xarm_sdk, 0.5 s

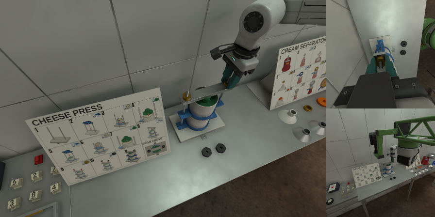R 788 -193 257, 0 0 -100, -100 2 0, 27. Base. Camera 508 169 668, 52 -20 -83, -36 -93 0
arm.set_servo_cartesian([787.6, -193.1, 256.8, -180.0, -0.1, -90.9])
arm.set_gripper_position(240)
base.move(0.0, 0.0, 0.0)

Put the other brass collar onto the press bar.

arm.set_servo_cartesian([787.2, -192.8, 254.3, -180.0, -0.2, -90.9])
arm.set_gripper_position(394)
base.move(0.0, -0.1, 0.0)
